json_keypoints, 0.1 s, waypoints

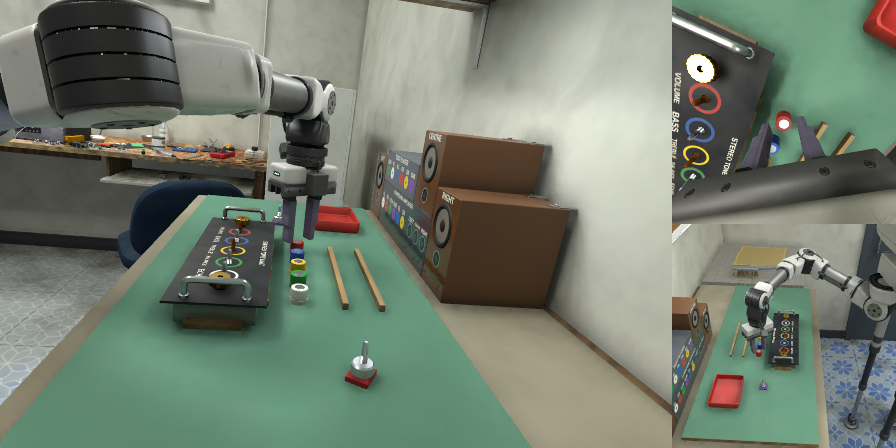R 728 52 52, 0 0 -100, 90 45 0, 35. Base. Camera 579 -616 272, 29 92 -27, 95 -27 12
{"arm": {"points": [728.1, 52.6, 172.4, 703.6, 39.8, 52.5, 752.6, 64.2, 52.3]}, "base": [0.0, 0.0, 0.000]}

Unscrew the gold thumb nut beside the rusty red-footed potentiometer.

{"arm": {"points": [728.3, 52.5, 178.5, 702.8, 41.3, 58.6, 753.2, 62.5, 58.4]}, "base": [-0.5, -0.1, 0.000]}
